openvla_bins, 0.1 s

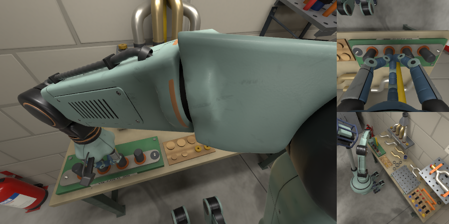R -188 156 392, -1 70 71, -96 -20 18, 0, tips 0 -7 147, 6 4 147, -7 4 147. Base. Head -14 45. Camera 1281, 0 -71 -70

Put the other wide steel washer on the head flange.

128 128 128 128 128 128 0 128 128 128 128 128 128 128 128 128 126 128 128 128 128
